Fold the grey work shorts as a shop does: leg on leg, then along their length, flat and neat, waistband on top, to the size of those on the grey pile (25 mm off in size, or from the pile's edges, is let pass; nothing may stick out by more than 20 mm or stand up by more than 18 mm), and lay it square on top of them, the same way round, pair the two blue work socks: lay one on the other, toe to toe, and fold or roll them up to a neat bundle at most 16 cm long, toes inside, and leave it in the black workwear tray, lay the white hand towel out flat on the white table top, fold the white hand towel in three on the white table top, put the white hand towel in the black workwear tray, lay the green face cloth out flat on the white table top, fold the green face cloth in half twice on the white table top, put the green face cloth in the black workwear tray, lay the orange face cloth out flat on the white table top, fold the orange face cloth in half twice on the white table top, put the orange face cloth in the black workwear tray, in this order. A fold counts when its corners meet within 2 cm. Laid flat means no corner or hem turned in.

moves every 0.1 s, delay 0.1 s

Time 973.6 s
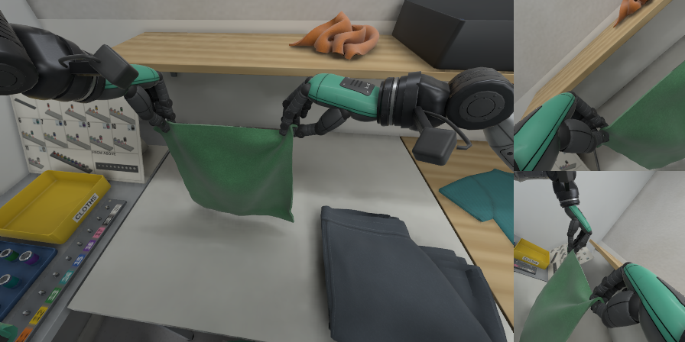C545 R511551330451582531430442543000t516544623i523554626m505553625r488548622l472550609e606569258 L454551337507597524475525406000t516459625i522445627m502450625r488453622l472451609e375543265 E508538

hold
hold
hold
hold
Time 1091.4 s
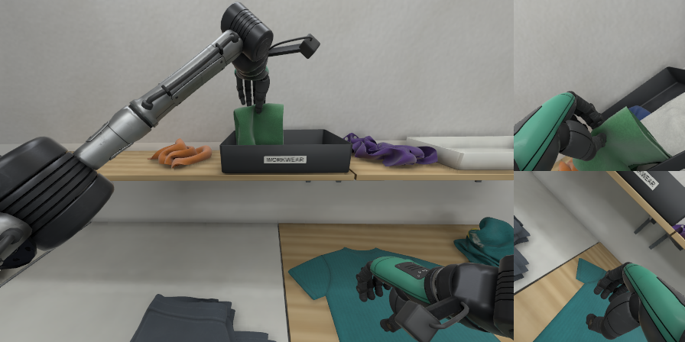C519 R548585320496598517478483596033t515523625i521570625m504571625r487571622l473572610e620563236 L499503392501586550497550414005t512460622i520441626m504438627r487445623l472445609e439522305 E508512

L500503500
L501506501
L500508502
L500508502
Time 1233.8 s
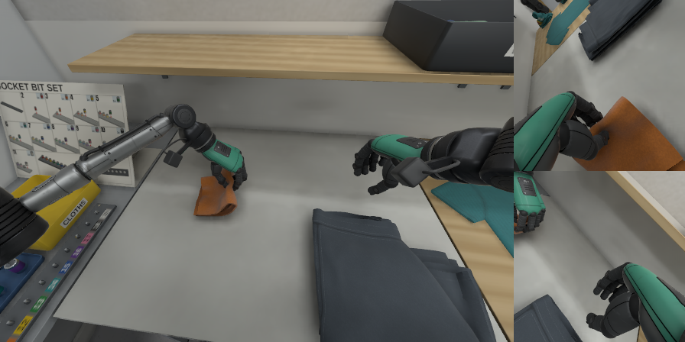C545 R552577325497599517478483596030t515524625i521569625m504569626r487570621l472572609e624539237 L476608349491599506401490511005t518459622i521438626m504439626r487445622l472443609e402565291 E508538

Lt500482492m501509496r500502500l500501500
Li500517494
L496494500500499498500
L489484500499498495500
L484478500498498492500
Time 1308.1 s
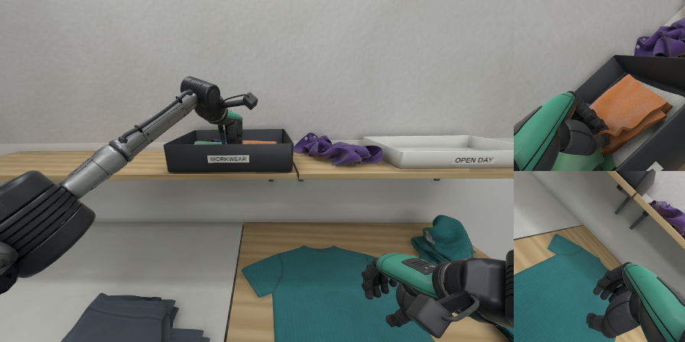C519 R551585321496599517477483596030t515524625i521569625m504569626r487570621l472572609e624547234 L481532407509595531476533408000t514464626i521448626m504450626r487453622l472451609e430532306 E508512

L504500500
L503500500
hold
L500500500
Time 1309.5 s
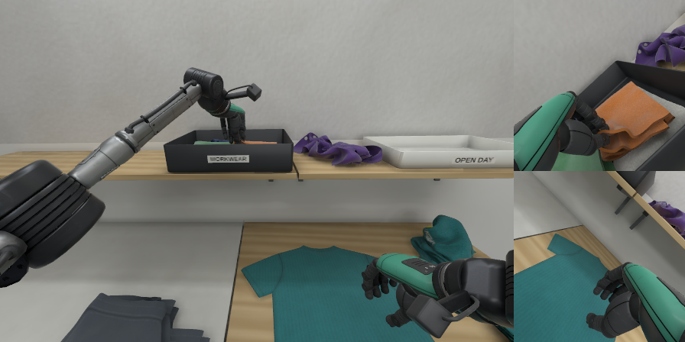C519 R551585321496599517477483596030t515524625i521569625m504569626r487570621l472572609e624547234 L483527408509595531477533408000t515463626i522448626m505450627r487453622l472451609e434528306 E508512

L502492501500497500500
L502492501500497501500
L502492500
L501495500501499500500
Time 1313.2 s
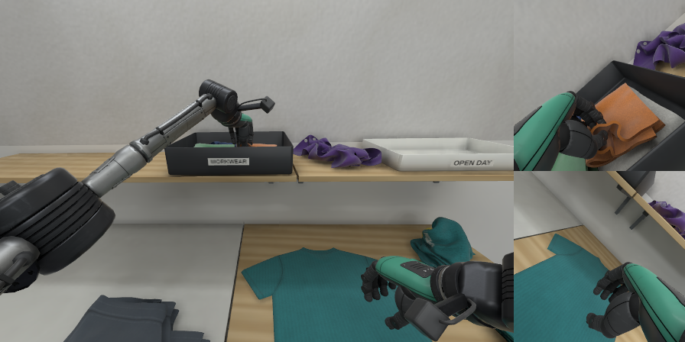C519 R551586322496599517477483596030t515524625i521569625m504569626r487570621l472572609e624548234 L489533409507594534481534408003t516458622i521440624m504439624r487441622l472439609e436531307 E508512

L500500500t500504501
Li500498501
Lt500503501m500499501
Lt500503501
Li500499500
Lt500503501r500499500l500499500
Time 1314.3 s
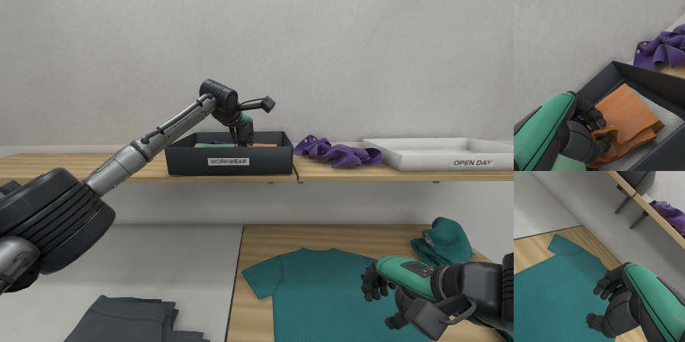C519 R551586322496599517477483596030t515524625i521569625m504569626r487570621l472572609e624548234 L489533409507594534481534408017t515469624i521437625m504437625r487437622l472434609e436531307 E508512

hold
L501499500
L502499499t500499500
L504499499
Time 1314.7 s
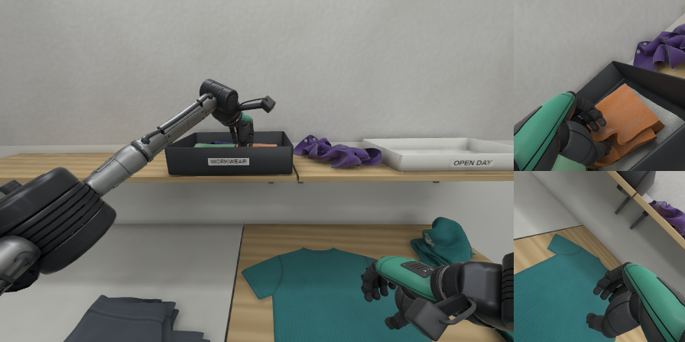C519 R551586322496599517477483596030t515524625i521569625m504569626r487570621l472572609e624548234 L489533409507594534481534408021t515472624i521436625m504436625r487435622l472434609e437531307 E508512

L505499500
L505499500
L505499499
L504500499
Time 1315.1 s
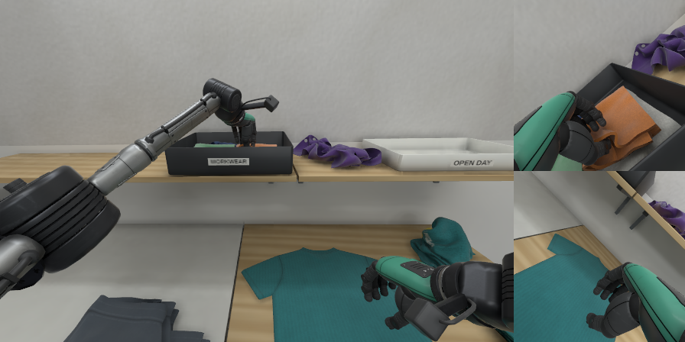C519 R551586322496599517477483596030t515524625i521569625m504569626r487570621l472572609e624548234 L491532409507594534481534408020t515471624i521436625m504436625r487435622l472434609e438530307 E508512

L502500500
hold
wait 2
L500499499t500496500i500504500m500504500r500504500l500503500
Lt500495499i500502500m500501500r500506500l500505500
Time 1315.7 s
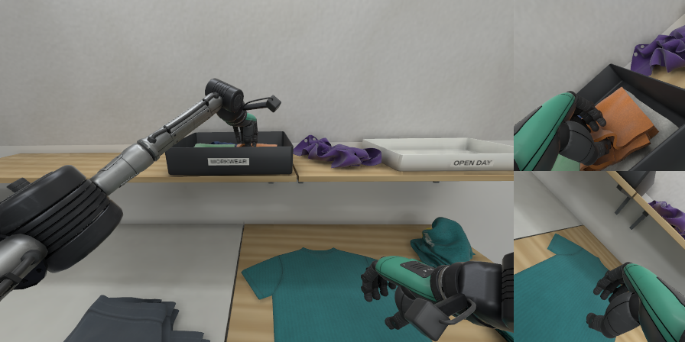C519 R551586322496599517477483596030t515524625i521569625m504569626r487570621l472572609e624548234 L492532409507594534481534408020t515471624i521436625m504436625r487435622l472434609e439530307 E508512

L500500498t501489497i499504499m500503499l500505500
L500500498t501486496i499506498m500504499r500505500l500505500
L500500498m500504499
hold
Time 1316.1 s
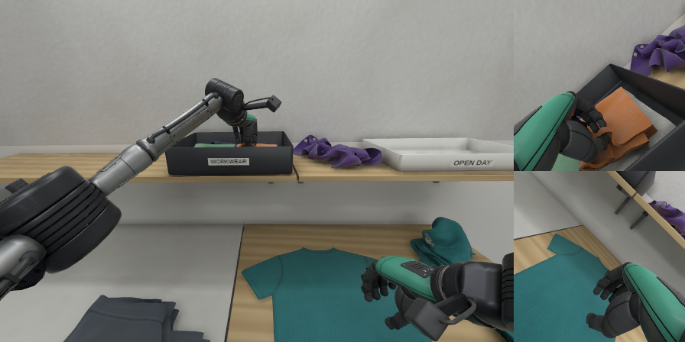C519 R551586322496599517477483596030t515524625i521569625m504569626r487570621l472572609e624548234 L492532409507594534481534408006t516461622i521441624m504439625r487441622l472439609e438530307 E508512

Li500504499m500502499r500501500l501501500
Lt500495498r500501500l501501500
hold
Li500505499r500501500l500501500
hold
Lm500502500
Lr500501500l500501500
L499499499t501495499
Lt501494499
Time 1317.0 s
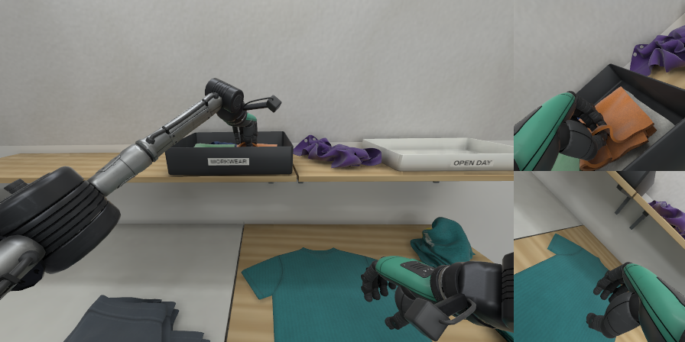C519 R551586322496599517477483596030t515524625i521569625m504569626r487570621l472572609e624548234 L492532408507594534481534408000t515457621i521442625m504443624r487445622l473443609e438530307 E508512

Li500505498r500501500l500501500
Lt501494498i500506498m500502499
Lt501494498i500507498r500501500l500501500
Lr500501500l500501500
Lm501503500
hold
Li499507498r500501500l500501500
Lt501493498
Lm500503499
L497499500t501492497i499508498r500501500l500501500
L493498500
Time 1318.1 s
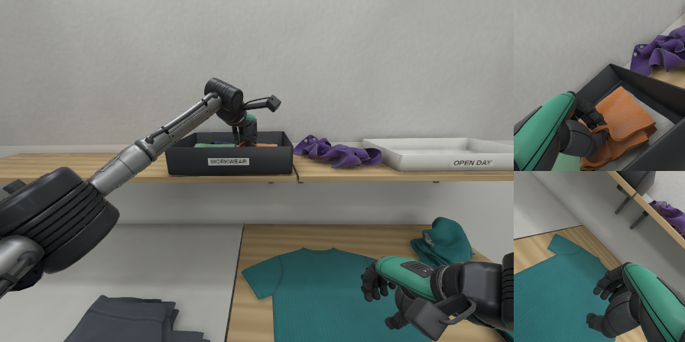C519 R551586322496599517477483596030t515524625i521569625m504569626r487570621l472572609e624548234 L491532408507594534481534408000t515457622i521442625m504444625r487447622l473445609e438530307 E508512

L491498500t501492497r500501500
L491498499500500501500t501491497m500504499r500501500l500501500
L493499499i500508497
L494499500
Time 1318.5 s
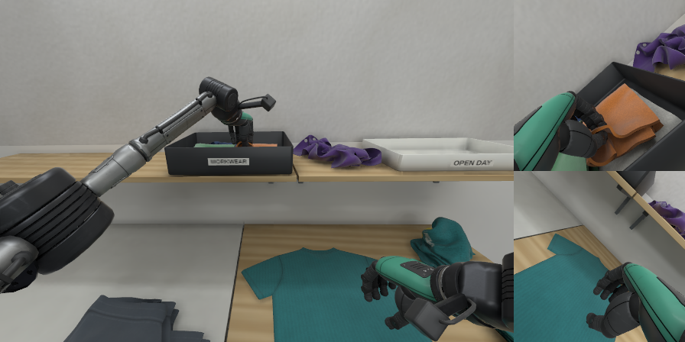C519 R551586322496599517477483596030t515524625i521569625m504569626r487570621l472572609e624548234 L488532408506594534481534408000t515457623i521443626m504445625r487448622l472446609e436531307 E508512

L495499500t501490496r500501500l500501500
L494499499
L494500499
L495499500
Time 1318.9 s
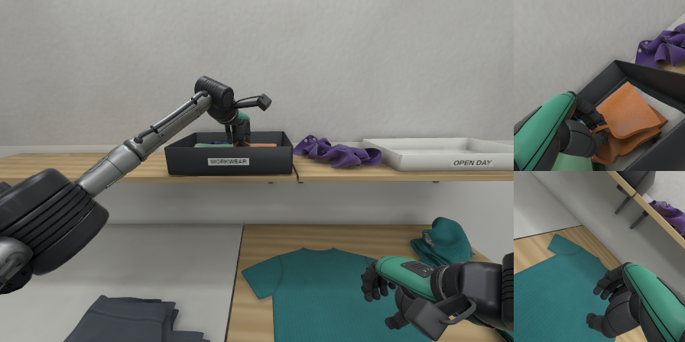C519 R551586322496599517477483596030t515524625i521569625m504569626r487570621l472572609e624548234 L486531408506594534481534408000t516457623i522443626m504445625r487449622l472447609e434531306 E508512

L498499500
L499499499
hold
hold
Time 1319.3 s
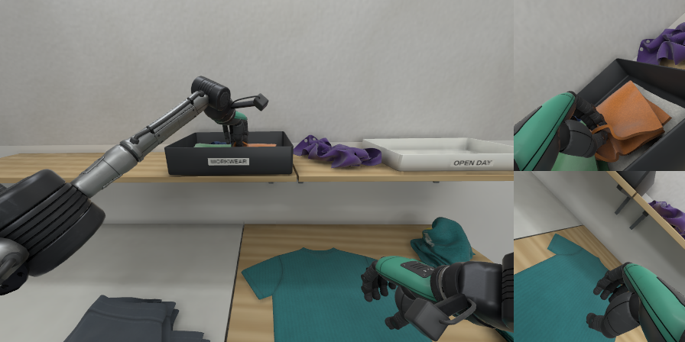C519 R551586322496599517477483596030t515524625i521569625m504569626r487570621l472572609e624548234 L484531408506594534481534408000t516457623i522443626m504445625r487450622l472448609e433531306 E508512

L501501501499500499500t501487495i499511496m500505498
L502502503t502482492i499513495m500506497
Lt501487495i499510496m500504498r500498500l500498500
L501500501t500499499i499504498m501499499r500494500l500495500
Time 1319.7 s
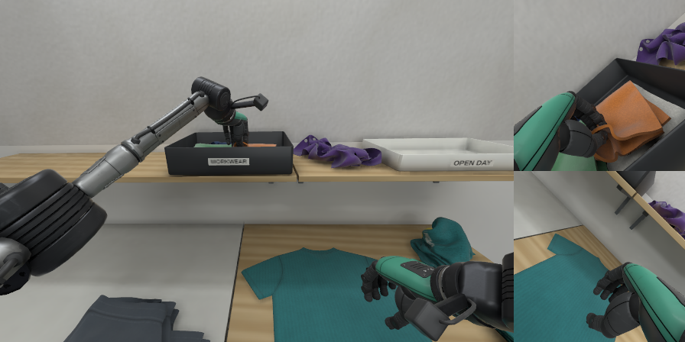C519 R551586322496599517477483596030t515524625i521569625m504569626r487570621l472572609e624548234 L485532409507594533481533408000t516457623i522443626m504445625r487450622l472448609e434531306 E508512

L500499501t499509502i499498500m501495500r500492500l500493500
L500499501i499499500m500496500
L500499501t500513502i499495500m500493501r500492500l500492500
Lt500507500r500495500
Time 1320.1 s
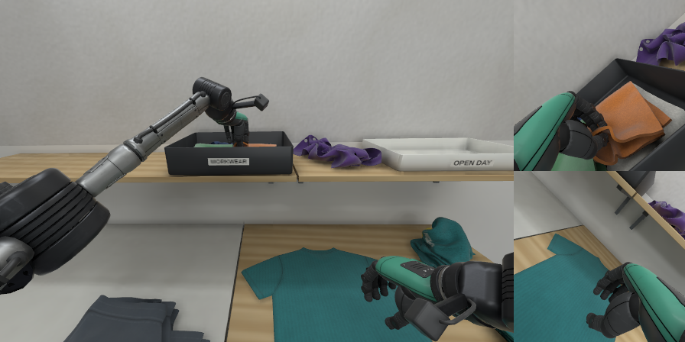C519 R551586322496599517477483596030t515524625i521569625m504569626r487570621l472572609e624548234 L485532409507594533481533408006t515463624i521442625m504442625r487442622l472441609e435531306 E508512

Li500497500m500497500
Lt500501500r500499500
Lt500499500
Lt500501500i500498500m500498500r500498500l500498500
hold
L500499501t500503500i500497500m500497500r500497500l500497500
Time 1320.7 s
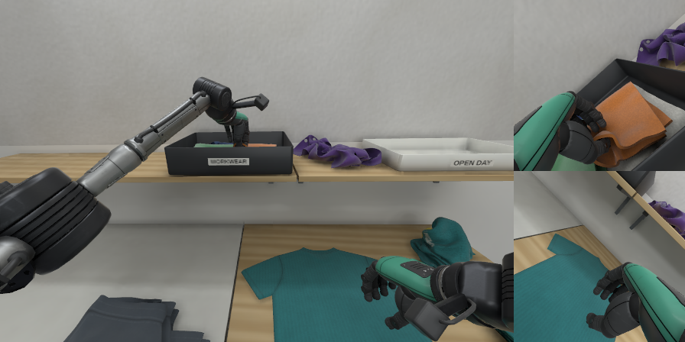C519 R551586322496599517477483596030t515524625i521569625m504569626r487570621l472572609e624548234 L485532409507594533481534408016t515469624i521437625m504437625r487437622l472435609e435531306 E508512

Lt500503500i500497500r500497500l500497500
Lm500498500
hold
Lt500502500r500499500
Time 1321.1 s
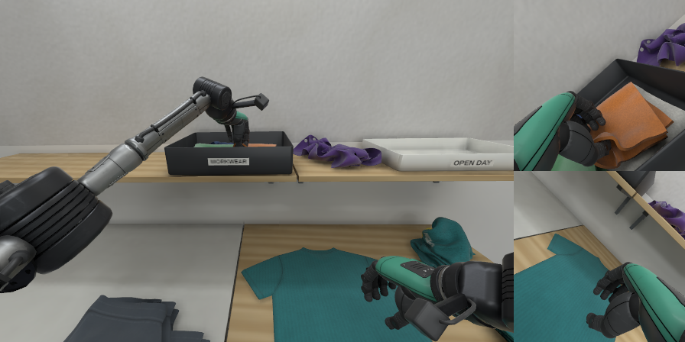C519 R551586322496599517477483596030t515524625i521569625m504569626r487570621l472572609e624548234 L485532410507594533481534408023t515472624i521434625m504434625r487433622l472431609e435530306 E508512

L500499498499499500500
L500498496498498500500i500499500m500499500r500499500l500499500
L500497494497497501500
L500497494497498501500
L500494495498499500500
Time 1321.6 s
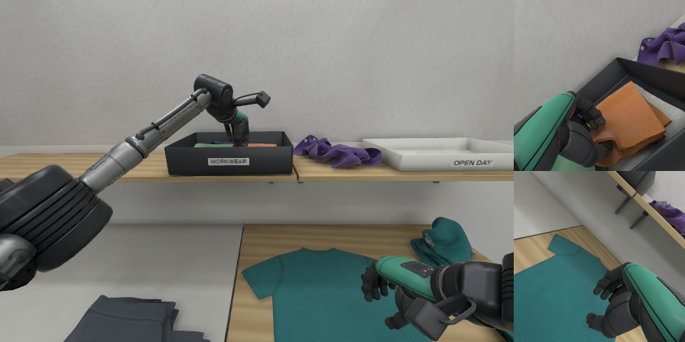C519 R551586322496599517477483596030t515524625i521569625m504569626r487570621l472572609e624548234 L485531408506595530484531406025t515473624i521433625m504433625r487432622l472431609e436529306 E508512

L500490497499499500500
L500488497
L501488497t500499500i500502500m500502500r500502500l500501500
L507490500502499500500t501496500m500501500r500506500l500506500
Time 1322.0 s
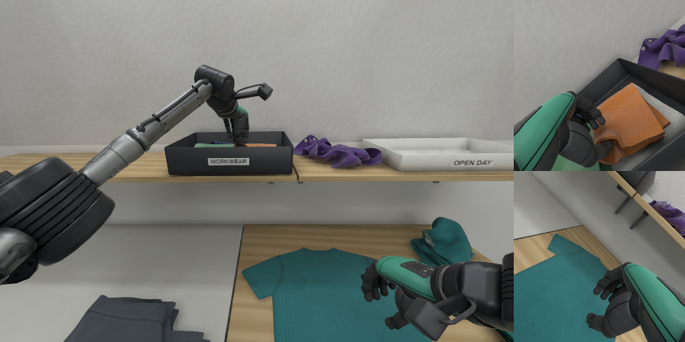C519 R551586322496599517477483596030t515524625i521569625m504569626r487570621l472572609e624548234 L485527406505596529485529405026t515473624i521432625m504433625r487432622l472430609e437527306 E508512

L512491504503498500500t500499500i500502500m500502500r500502500l500502500
L514492505504498499500t500497500i500502500r500505500l500505500
L515492505504498499500t501490498i500506499m500504499r500504500l500504500
L514491505504498500500t500499500i500501500m500501500r500502500l500502500
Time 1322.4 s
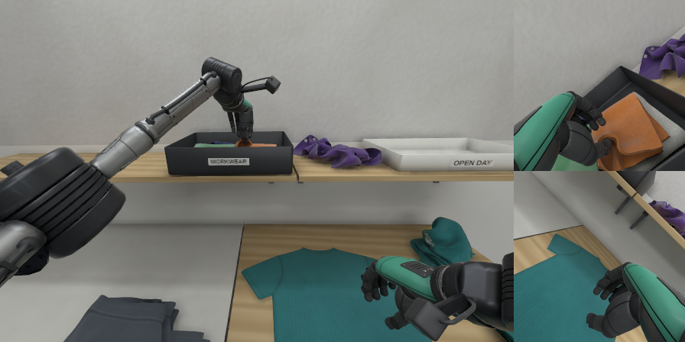C519 R551586322496599517477483596030t515524625i521569625m504569626r487570621l472572609e624548234 L490524408505595532487533406022t515471624i521435625m504434625r487436622l472434610e442524306 E508512

L513491505504498500500t501492498i500505499m500503499r500503500l500503500
L508495503t499503501i500500501m500501500r500498500l500498500
Lt500497500i500503500r500503500l500503500
Lt501491497i500505498m500503499
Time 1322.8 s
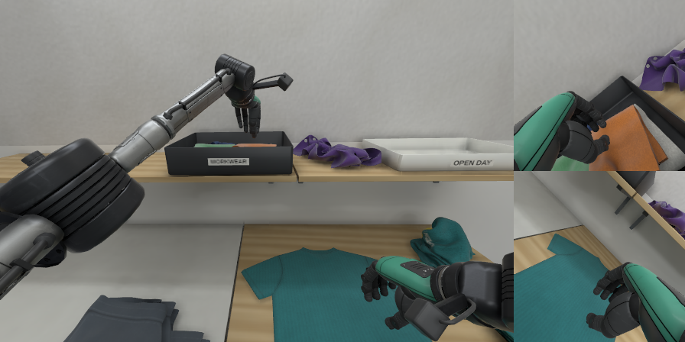C518 R551586322496599517477483596030t515524625i521569625m504569626r487570621l472572609e623548234 L495521410504593537489537408011t516465623i521439625m504437625r487440622l472438610e449522305 E508512

Lt500503501i500499500m500500501r500498500l500498500
hold
L501500499m500499501
L505505500500501500500
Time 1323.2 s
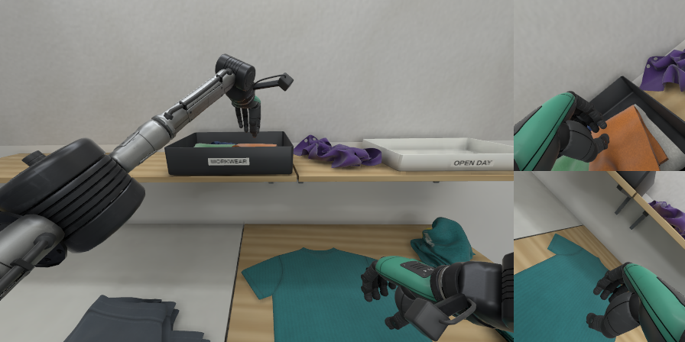C519 R551586322496599517477483596030t515524625i521569625m504569626r487570621l472572609e624548234 L495521410504593537490537408012t516465624i521439625m504438625r487438622l472436610e449522304 E508512

L509511501499502500500
L512513501
L512513501499502500500
L512513501499502500500
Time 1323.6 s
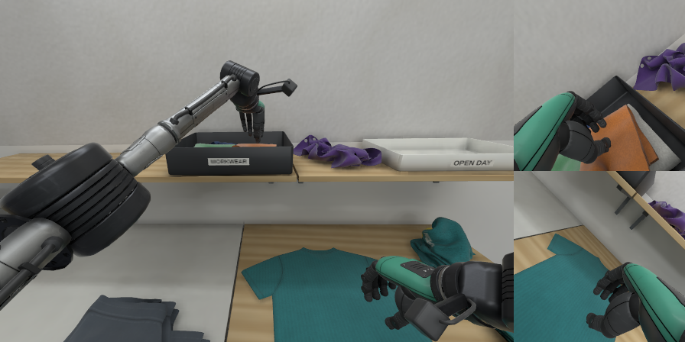C519 R551586322496599517477483596030t515524625i521569625m504569626r487570621l472572609e624548234 L498524410505593536488536408016t515469624i521438625m504438625r487437622l472435610e451523305 E508512

L511512501499502500500
L507507501
hold
hold
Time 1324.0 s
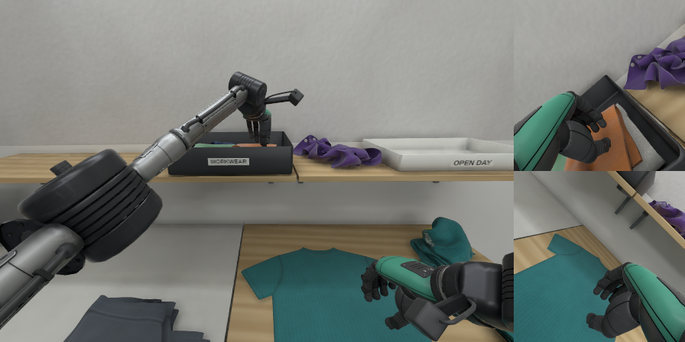C519 R551586322496599517477483596030t515524625i521569625m504569626r487570621l472572609e624548234 L503529411506594534485535407016t515469624i521438625m504438625r487437622l472435610e454525305 E508512

hold
hold
L500501500
L500503500499500500500
L500504499
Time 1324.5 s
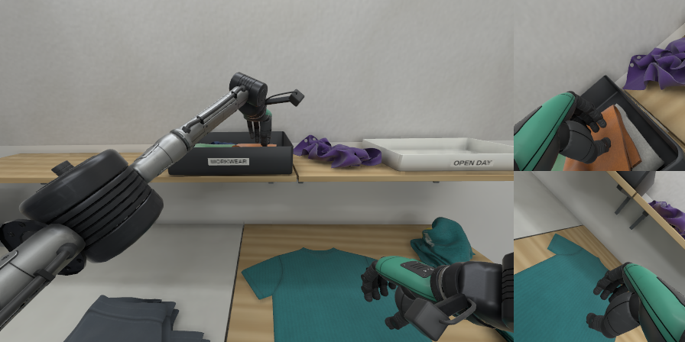C519 R551586322496599517477483596030t515524625i521569625m504569626r487570621l472572609e624548234 L503530411506594534485535407016t515469624i521438625m504438625r487437622l472435610e454525305 E508512

L500505499500501501500
L499505500500501501500
L500505500
L500504500
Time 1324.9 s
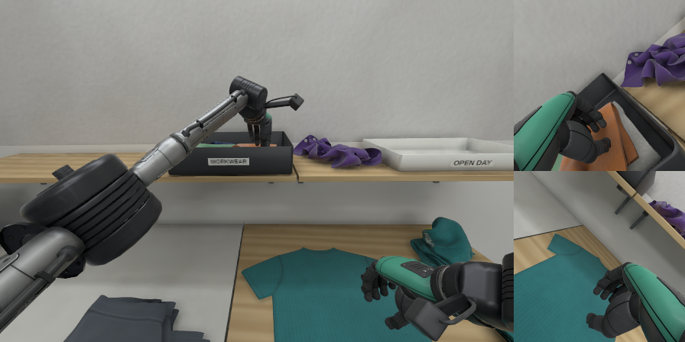C519 R551586322496599517477483596030t515524625i521569625m504569626r487570621l472572609e624548234 L503532411505594534484534407016t515469624i521438625m504438625r487437622l472435610e453526305 E508512

L500504500
L500504499
L500504500
L501502502
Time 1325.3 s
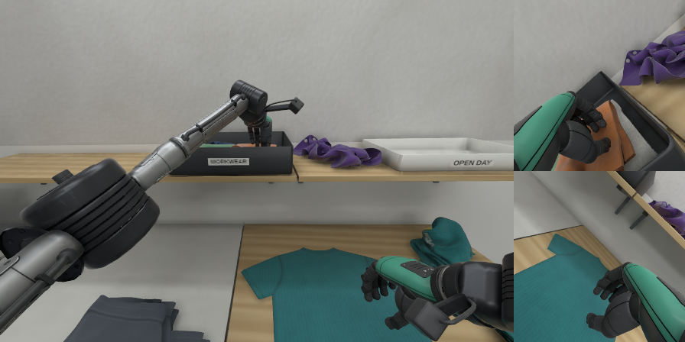C519 R551586322496599517477483596030t515524625i521569625m504569626r487570621l472572609e624548234 L503534410505594534484534407016t515469624i521438625m504438625r487437622l472435610e452528306 E508512

L503500502
L504500503
L505500503
L505500504
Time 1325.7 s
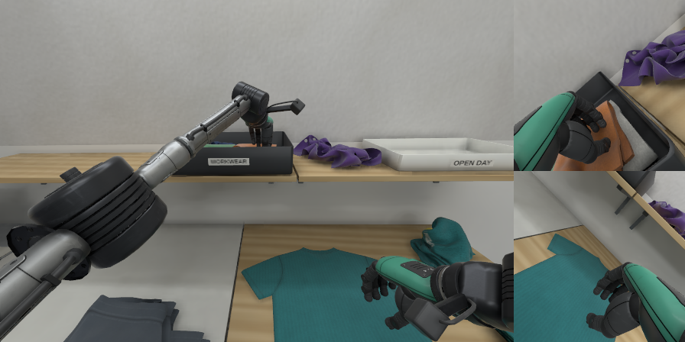C518 R551586322496599517477483596030t515524625i521569625m504569626r487570621l472572609e624548234 L504534412505594533484534407016t515469624i521438625m504438625r487437622l472435610e455527305 E508512

L504500504
L504499503
L503499503
hold
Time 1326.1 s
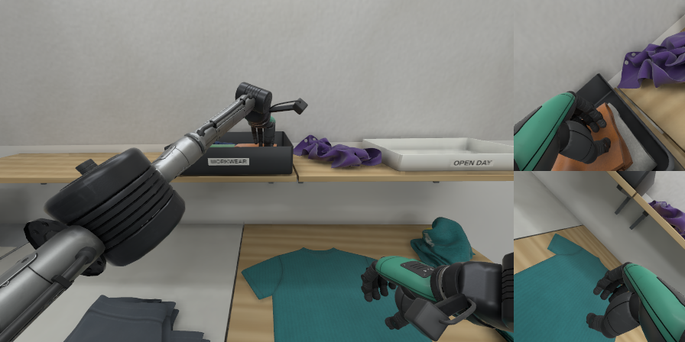C519 R551586322496599517477483596030t515524625i521569625m504569626r487570621l472572609e624548234 L506534413505594533484534407016t515469624i521438625m504438625r487437622l472435610e462524303 E508512

hold
Lt500499500
hold
L500500500
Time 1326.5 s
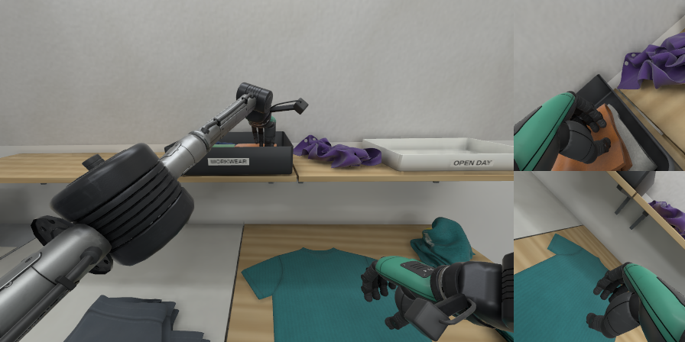C519 R551586322496599517477483596030t515524625i521569625m504569626r487570621l472572609e624548234 L506534413505594533484534407016t515469625i521438625m504438625r487437622l472435610e465523301 E508512

hold
L500500500501500499500
L500501500502501499500
L499503499503501499500e473510510
L499503499504501499500
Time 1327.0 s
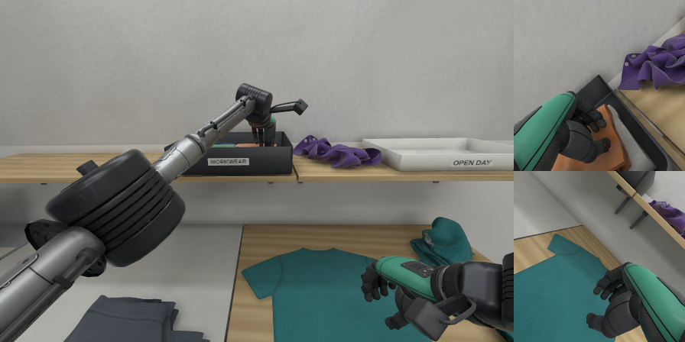C518 R551586322496599517477483596030t515524625i521569625m504569626r487570621l472572609e623548234 L506534413506594535484535408015t515468625i521438625m504438625r487437622l472435610e460525303 E508512

L500503499503501499500
L502500500502501499500t500501500
L503501501502501500500
L503501502502502500500
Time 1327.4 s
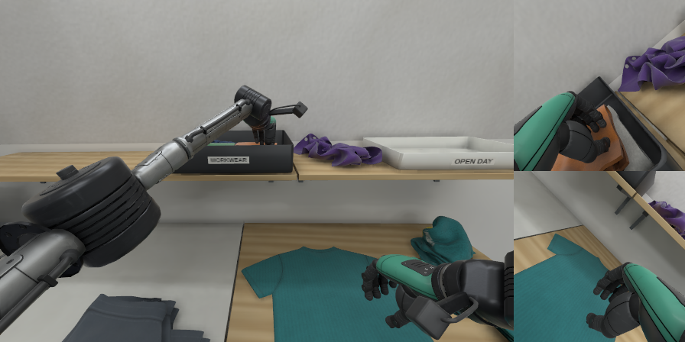C519 R551585322496599517477483596030t515524625i521569625m504569626r487570621l472572609e624548234 L506534413508592539483540410015t515468624i521438625m504438625r487437622l472435610e453527305 E508512

L503500502
L502500502
L503500502501500500500
L503500502
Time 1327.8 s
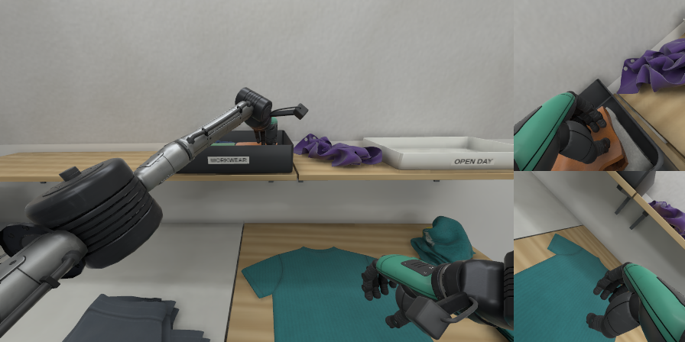C519 R551585322496599517477483596030t515524625i521569625m504569626r487570621l472572609e624548234 L507534414508591541482541411016t514469624i521438625m504438625r487437622l472435610e454527305 E508512

L503500502
Lt502500500
hold
hold
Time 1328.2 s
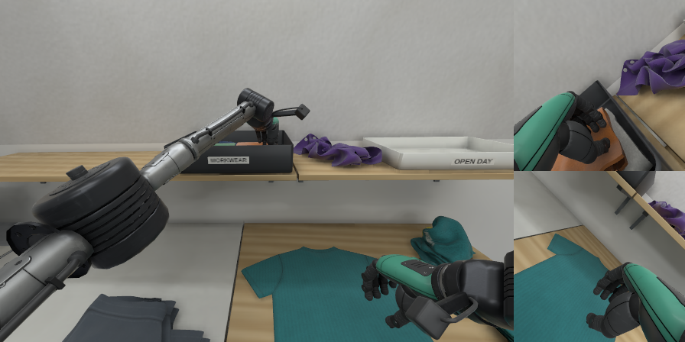C519 R551585322496599517477483596030t515524625i521569625m504569626r487570621l472572609e624548234 L508534415508591541482542411016t514469624i521438625m504438625r487437622l472435610e456527305 E508512

hold
L500499500
L500498500
L500498500
L500498500500500499500
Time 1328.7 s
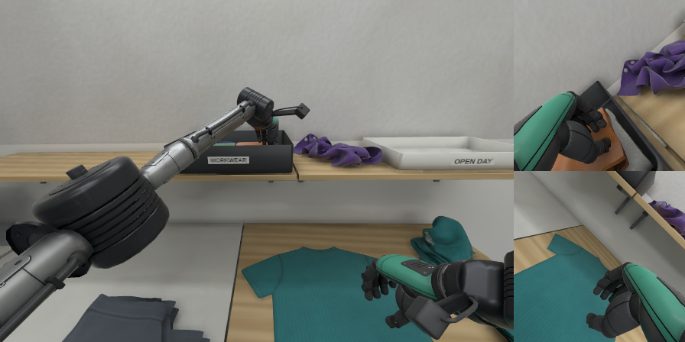C519 R551585322496599517477483596030t515524625i521569625m504569626r487570621l472572609e624548234 L508534414508591541482542411016t515469624i521438625m504438625r487437622l472435610e456527305 E508512

L501498501
L501499502501500500500
L501499503
L500500503
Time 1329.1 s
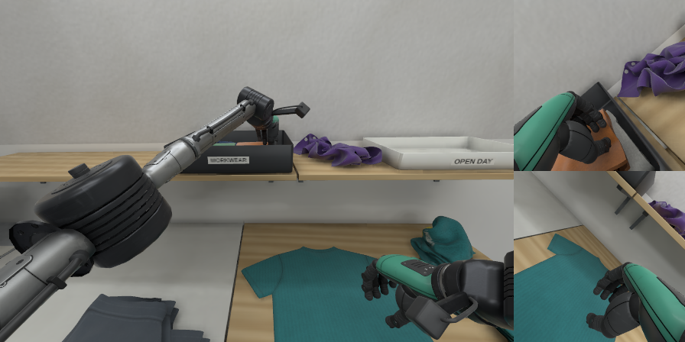C519 R551585322496599517477483596030t515524625i521569625m504569626r487570621l472572609e624548234 L508533415509590542482543411016t516469624i521438625m504438625r487437622l472435610e457526304 E508512

L501499503501500499500
L501499503
L500496501501500500500t499500500
L499492499
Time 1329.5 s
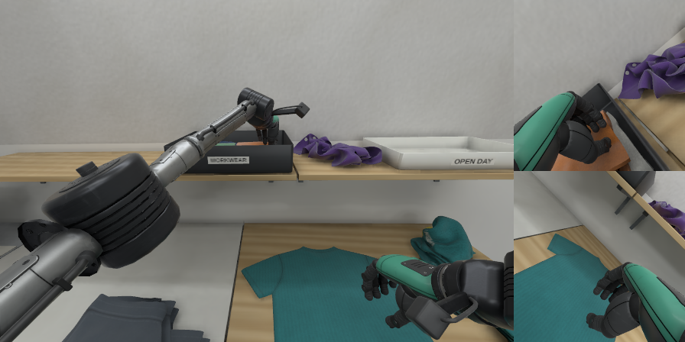C519 R551585322496599517477483596030t515524625i521569625m504569626r487570621l472572609e624548234 L509533416509590543482544412016t516469624i521438625m504438625r487437622l472435610e460526304 E508512

L498490498501500500500
L498489497501499500500
L495487492499498500500
L494485486497498500500
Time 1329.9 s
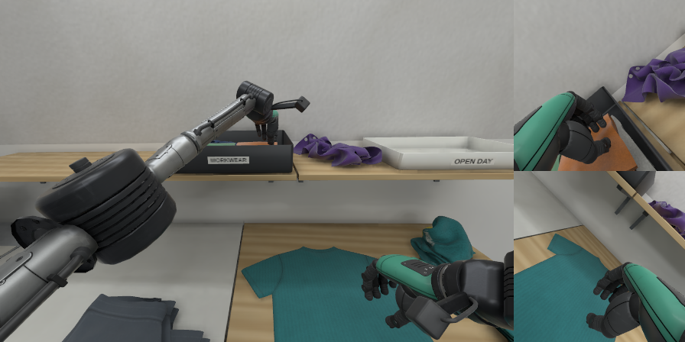C519 R551585322496599517477483596030t515524625i521569625m504569626r487570621l472572609e624548234 L508529415509590544483545412016t515469624i521438625m504438625r487437622l472435610e459524303 E508512

L492485484496497501500
L492485484495497501500
L492484483495497501500
L494484484496497501500
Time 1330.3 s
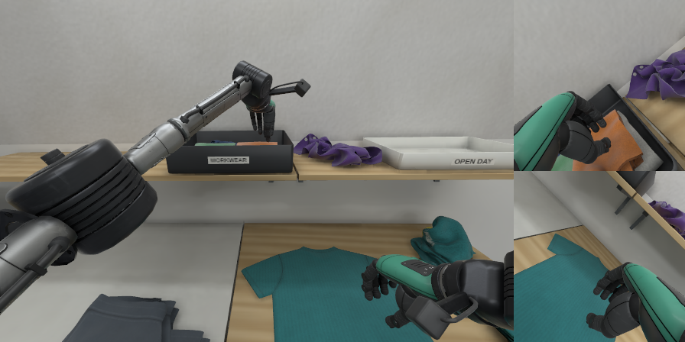C519 R551585322496599517477483596030t515524625i521569625m504569626r487570621l472572609e624548234 L505522408506592539486539409016t515469624i521438625m504438625r487437622l472435610e453522304 E508512

L495491490
hold
L500500500499500500500
hold
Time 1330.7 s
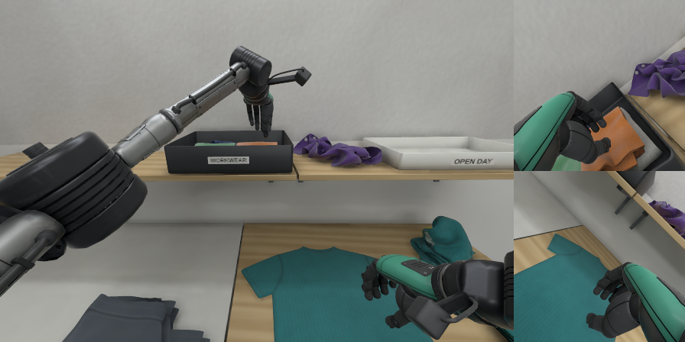C519 R551585322496599517477483596030t515524625i521569625m504569626r487570621l472572609e624548234 L503519405505593536488536408016t515469624i521438625m504438625r487437622l472435610e451520304 E508512

hold
hold
hold
L498499494498500500500t500505500i500495500m500495500r500495500l500495500
L498499489496499501500t500502500i500497500m500497500r500497500l500497500
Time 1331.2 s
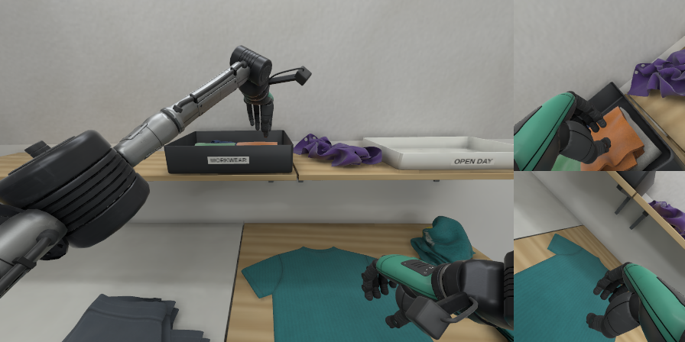C519 R551585322496599517477483596030t515524625i521569625m504569626r487570621l472572609e624548234 L503519405505593536488536407016t515469624i521438625m504438625r487437622l472435610e451520303 E508512

L497498487495498501500t500507500i500492500m500492500r500493500l500493500
L497498486495498501500t500502500i500498500m500498500r500499500l500499500
L497499486496499500500t500507500i500494500m500494500r500494500l500494500
L497499487496499500500t500502500i500499500m500499500r500499500l500499500
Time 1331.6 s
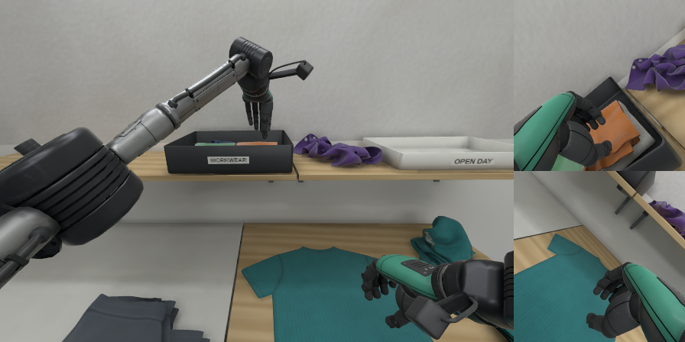C519 R551585322496599517477483596030t515524625i521569625m504569626r487570621l472572609e624548234 L502519399503595530490530405028t515474624i521432626m504431625r487431622l472429610e449519303 E508512

L497499490496499501500t500507500i500493500m500494500r500493500l500493500
L499499492497499501500t500502500i500498500m500499500r500498500l500498500
L500500493497499500500t500507500i500493500m500493500r500493500l500493499
L499500494497499500500t500501500i500499500m500498500r500499500l500499499
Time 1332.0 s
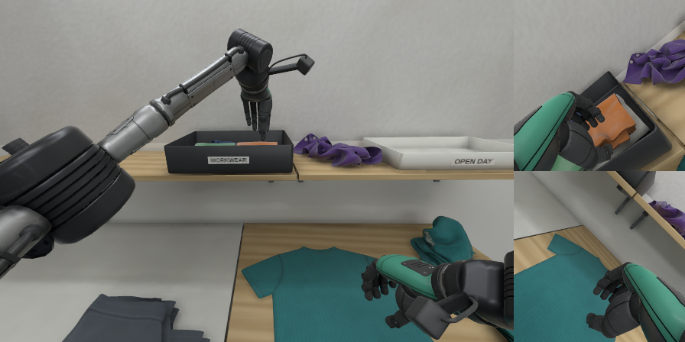C519 R551585322496599517477483596030t515524625i521569625m504569626r487570621l472572609e624548234 L501518394502597525491525404038t515479624i521427626m504427625r487426622l472424610e447519304 E508512

L498499494t500506500i500494500m500493500r500494500l500494500e497495500
L499499494498500500500t500502500i500499500m500499500r500499500l500499500
L499499493497500500500t500507500i500493500m500494500r500493500l501496500
L499501494497500501500t500511500i500490500m500490500r500490500l500490499
